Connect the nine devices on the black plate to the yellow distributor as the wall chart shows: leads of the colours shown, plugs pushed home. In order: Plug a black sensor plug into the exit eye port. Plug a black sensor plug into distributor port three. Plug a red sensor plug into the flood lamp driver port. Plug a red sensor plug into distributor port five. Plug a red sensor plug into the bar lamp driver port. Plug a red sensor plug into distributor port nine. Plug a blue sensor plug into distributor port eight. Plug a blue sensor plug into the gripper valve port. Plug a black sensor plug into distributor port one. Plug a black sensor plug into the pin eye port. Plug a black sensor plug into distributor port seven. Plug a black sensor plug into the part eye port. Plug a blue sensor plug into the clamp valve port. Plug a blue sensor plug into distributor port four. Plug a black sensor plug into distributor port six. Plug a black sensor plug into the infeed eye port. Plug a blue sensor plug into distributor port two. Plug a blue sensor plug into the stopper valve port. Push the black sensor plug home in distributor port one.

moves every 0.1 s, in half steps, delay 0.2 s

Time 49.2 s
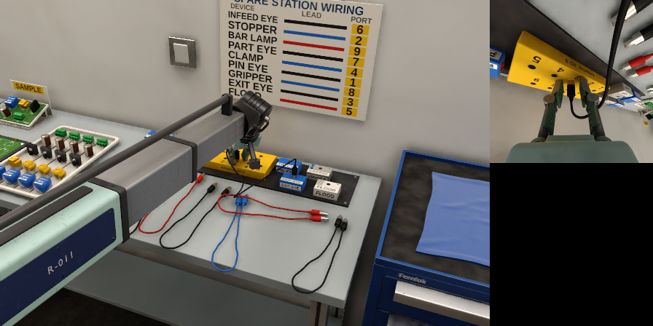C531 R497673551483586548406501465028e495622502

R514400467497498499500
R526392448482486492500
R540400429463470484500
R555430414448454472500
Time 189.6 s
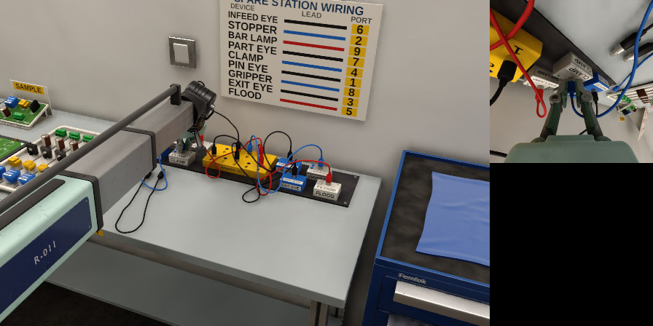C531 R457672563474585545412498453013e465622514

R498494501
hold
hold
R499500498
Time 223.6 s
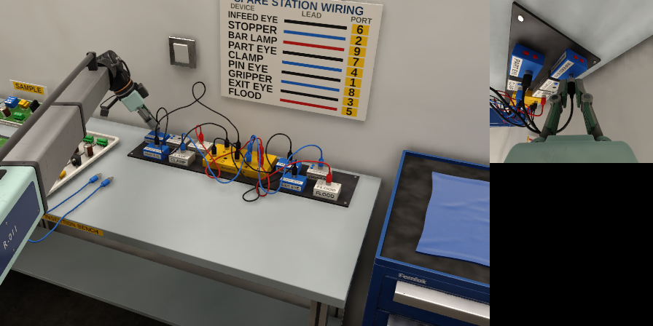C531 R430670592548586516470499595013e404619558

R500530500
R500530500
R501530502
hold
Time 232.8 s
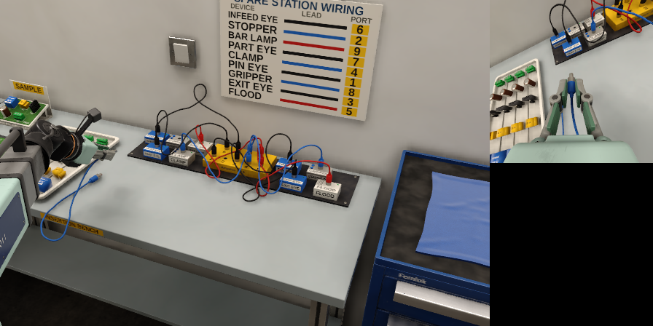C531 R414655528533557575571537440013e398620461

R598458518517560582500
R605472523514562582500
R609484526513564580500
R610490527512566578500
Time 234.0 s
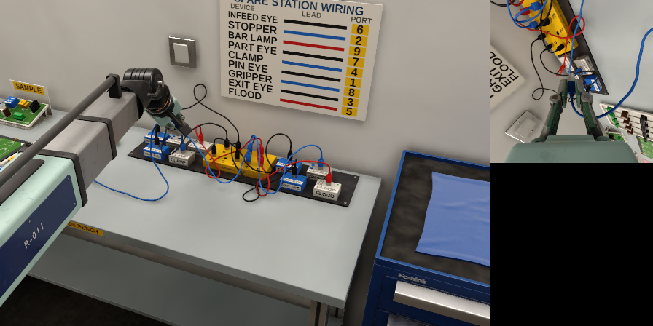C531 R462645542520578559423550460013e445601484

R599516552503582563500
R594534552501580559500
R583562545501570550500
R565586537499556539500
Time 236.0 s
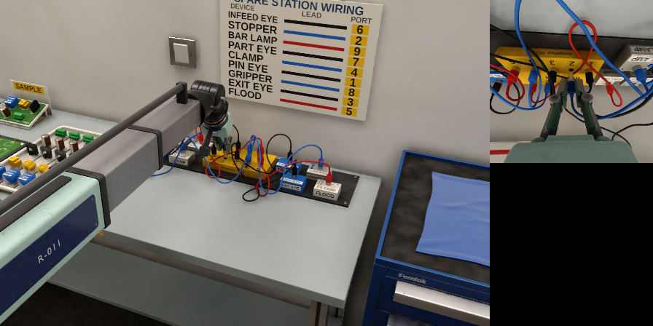C531 R487667555514586548404501526013e470617504

R500524500
R500526500
R500530500
R500528500
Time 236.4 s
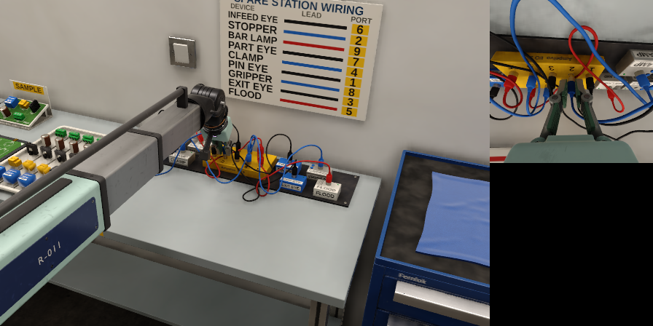C531 R487670555514586549403501526013e470620504

R500528500
hold
R499524503495500503500
R499518503
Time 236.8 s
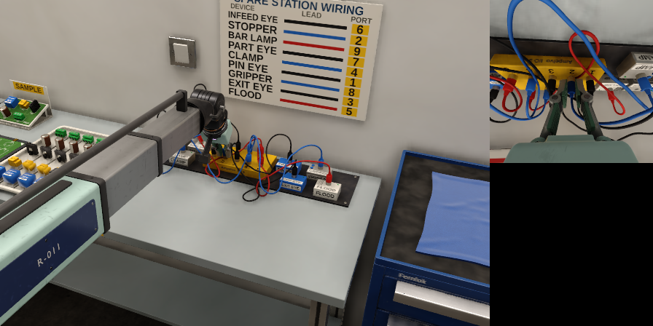C531 R487671555515585550404501526013e470621503

R499510503
R499504503
R499502503
R499500503
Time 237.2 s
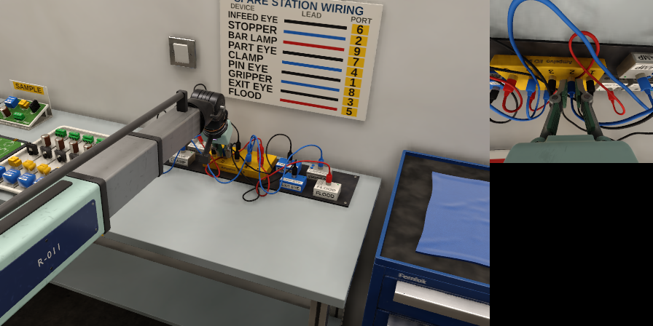C531 R487671555514586550404501526013e470621503

R499502503
R499510503
R499516503
hold
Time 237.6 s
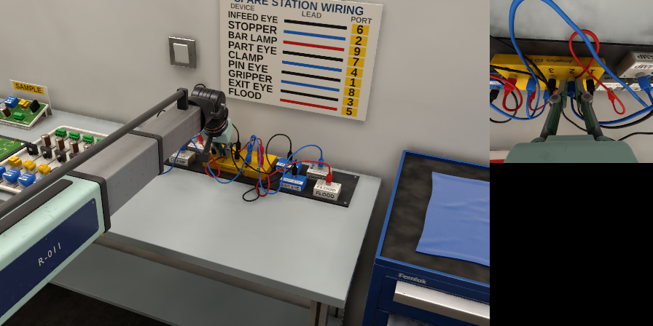C531 R487671555514586548404501526013e471620504

R499518503
hold
R499516503
hold
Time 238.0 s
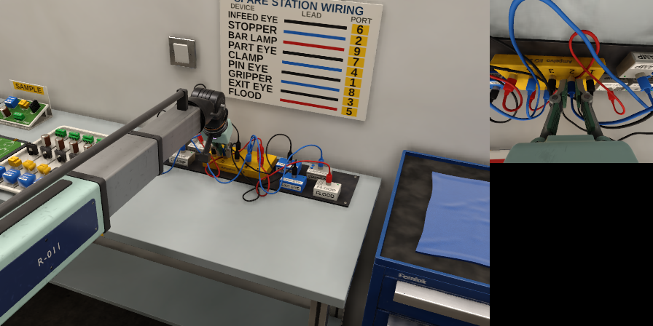C531 R487671555514586549404501526013e470620503

hold
R498518505
R500522509
R500526509
R500528509
R500530509
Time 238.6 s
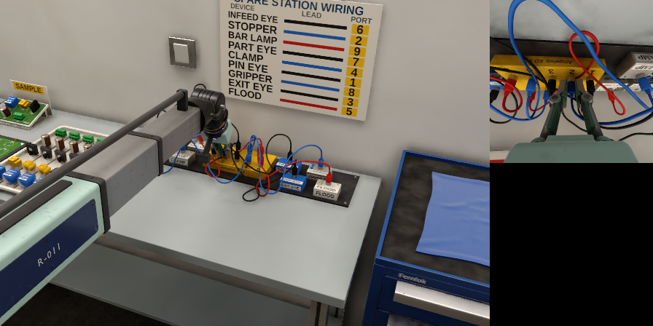C531 R487671555514586549404501526013e471621504

R499528507
R499522507
R499514507
hold
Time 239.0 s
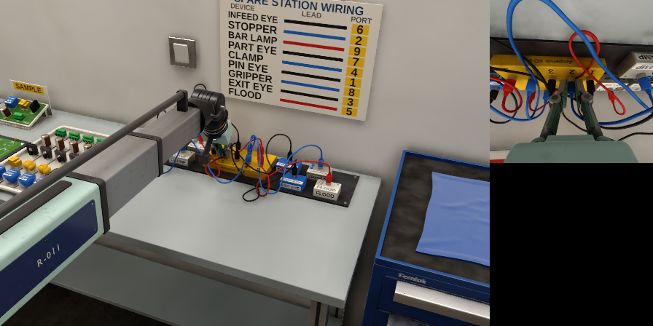C531 R487671555514585550404501526013e470621503

hold
R499514507
hold
hold
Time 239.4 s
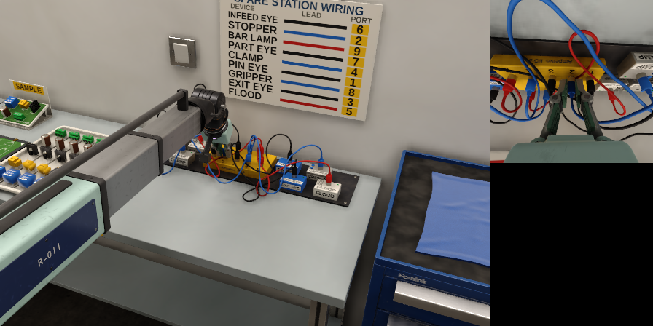C531 R487671555514586549404501526013e471621504

R499516507
R499520507
R499524507
R499528507
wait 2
R499520507
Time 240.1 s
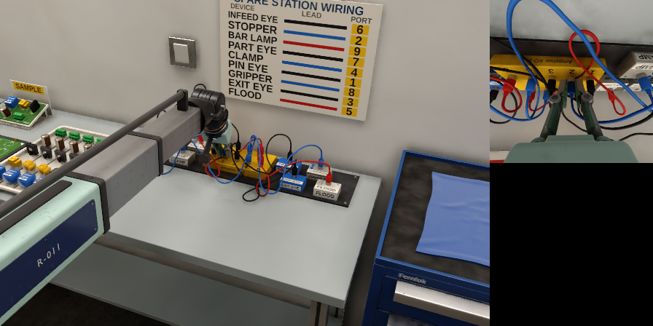C531 R487671555514586550404501526013e471621504

R499514507
hold
hold
hold
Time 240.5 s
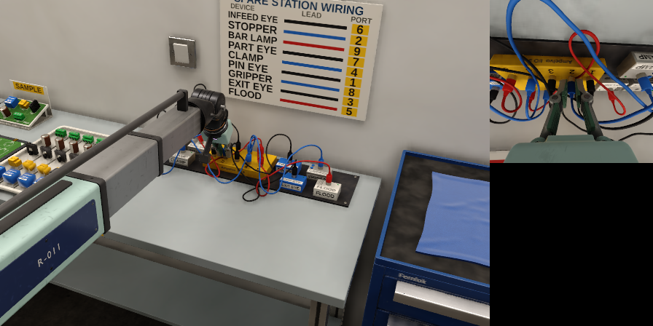C531 R487671555514586549404501526013e471621504

R499506507
R499498507
R498488505
R498480505
R498474505
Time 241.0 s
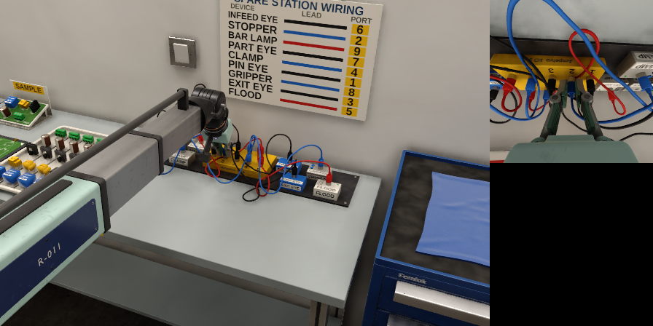C531 R487671555514587548404501526013e471620505

R500472504
R501482502
hold
hold
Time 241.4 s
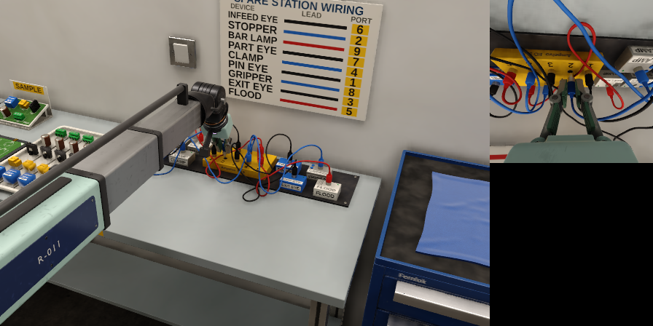C531 R487667556514587548404501526013e471616505

R500498500
hold
hold
hold
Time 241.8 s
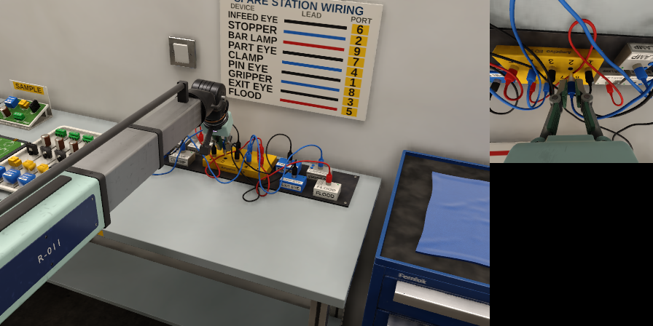C531 R487666556514587548404500526013e471616505

R501506497
R501510493
R502514492
R502512495
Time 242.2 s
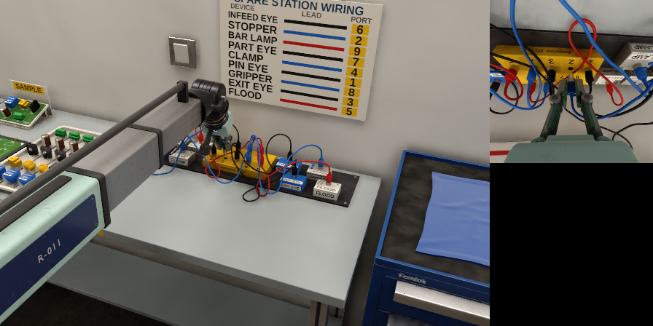C531 R487666556514587548404501526013e471616504

R500510504
R499506514
R500504525
R502502531
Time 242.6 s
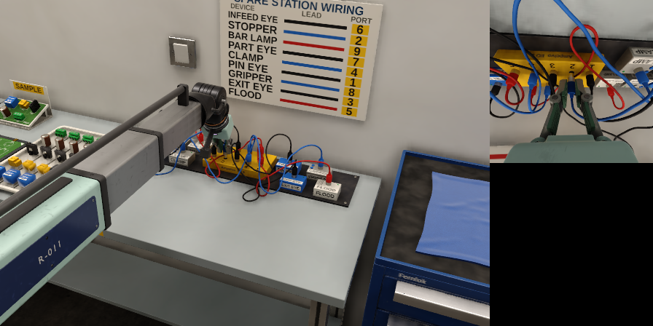C531 R487668555514586548404500526013e471618505

R503502530
R503500526
R504504519
R503502510
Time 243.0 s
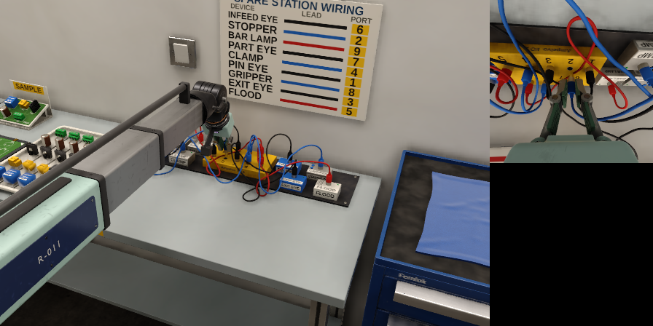C531 R488668559514586548404501526013e471618509

R502502495
R499500482
R497498474
R497496470
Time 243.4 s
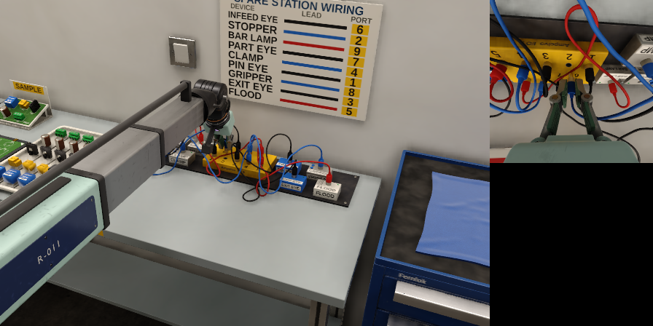C531 R488668560514586548403501526013e472618509

R497496474
R496496481
hold
hold
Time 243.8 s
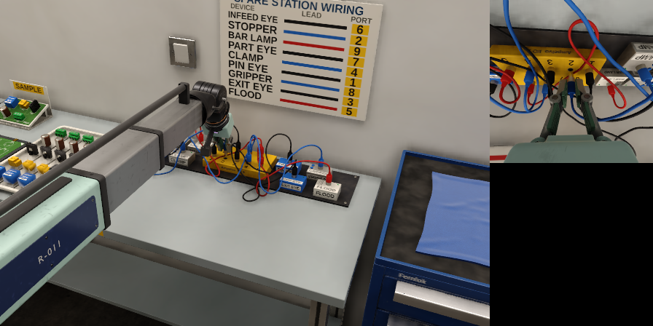C531 R487668556514586548404501526013e471617505

hold
hold
R501502497506500499500
R502504495511500499500
R502506495
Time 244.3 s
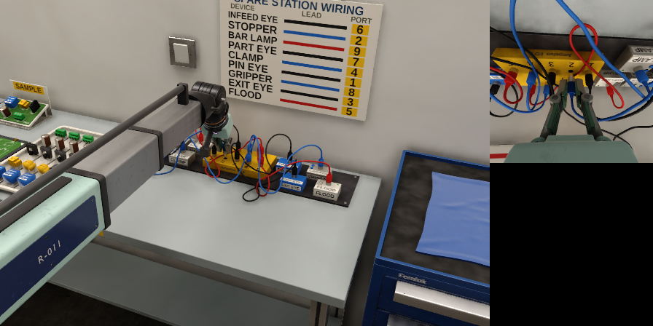C531 R487668555514586548404501526013e471617504

R501508497
R500510500
R500512500
R499516498
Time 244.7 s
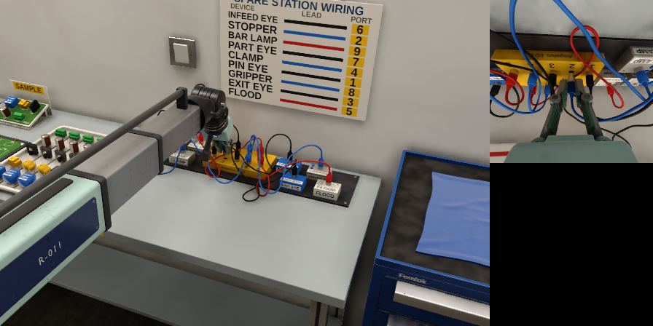C531 R487668555514584552404500526013e471619502

R499522498
R500526500
R500528500
R500528500
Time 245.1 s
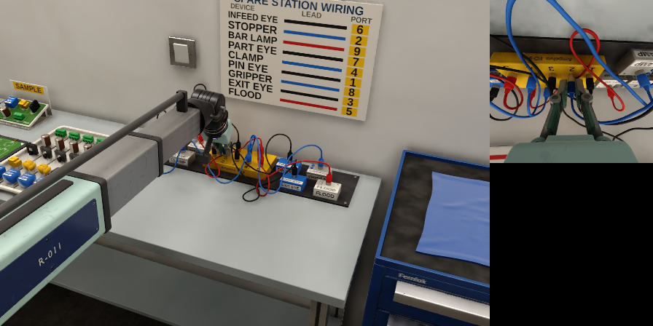C531 R487670555514584553404500526013e470621501

R500528500
hold
R500518500
R500512500
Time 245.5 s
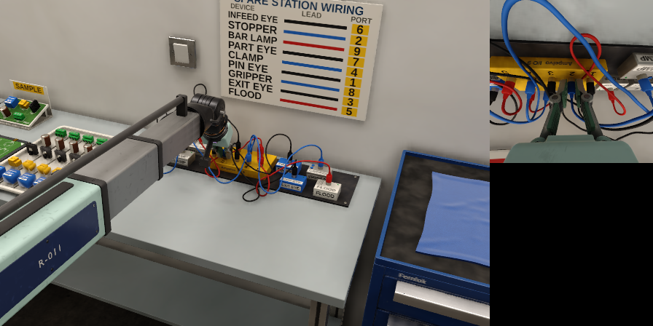C531 R487672555515583554404500526013e470623501

R500504500
R500500500
R500496500
hold
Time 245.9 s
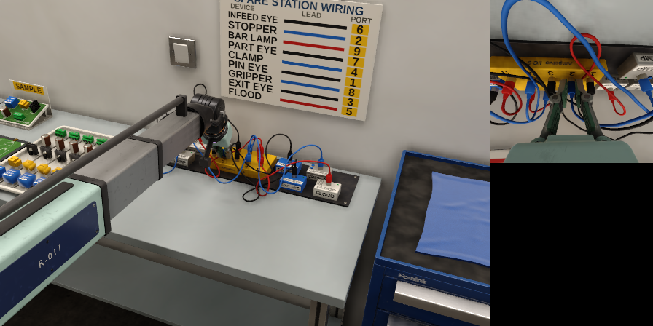C531 R487672555514583553404500526013e470622501

hold
R500502500
R500506500
R500508500
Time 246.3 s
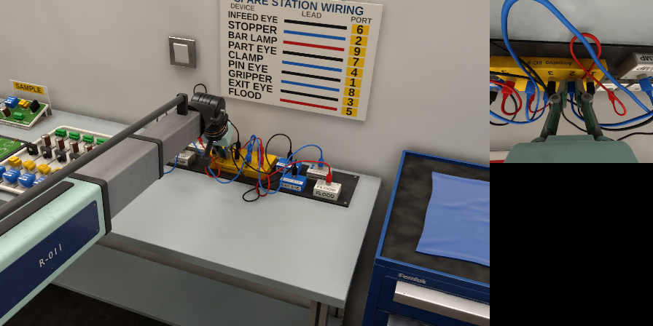C531 R487672555514584552404500526013e470622502

hold
hold
R500508500498500501510
hold
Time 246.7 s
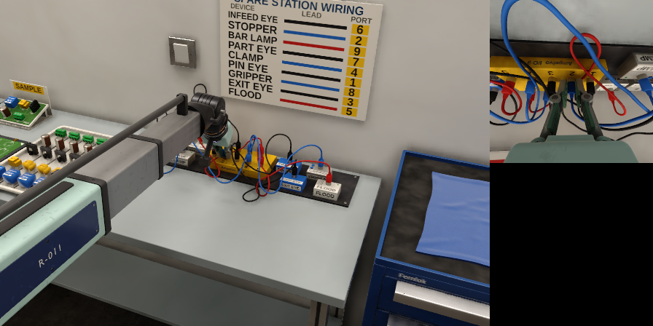C531 R487672555514584553404500526013e470622501

hold
hold
hold
hold
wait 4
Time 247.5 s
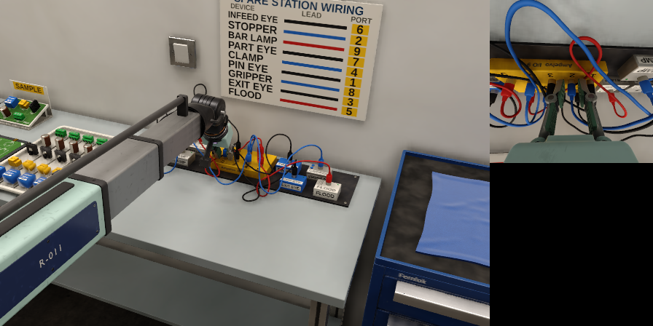C531 R487673555514584552404500526023e471623502

hold
R499482494
R498460488
R494424481
R486398471499502498500
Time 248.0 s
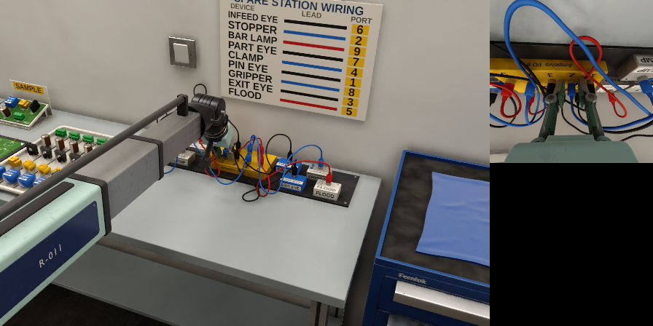C531 R487672554514584552404500526023e470621501

R460386463489506501500
R431390456478514506500
R398420454462524515500
R374454456447534521500
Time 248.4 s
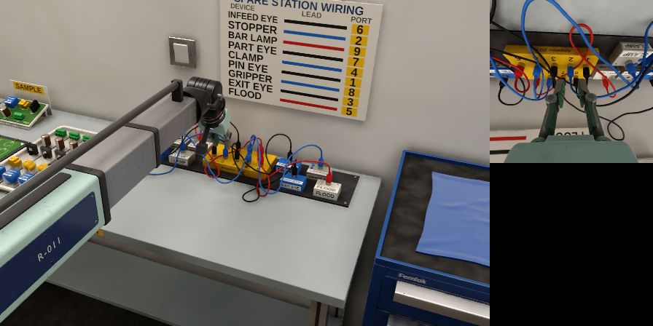C531 R483656550515586550404500528023e465605498

R358482461440538527500
R353496464434542530500
R349502464435542535500
R349504464437542538500
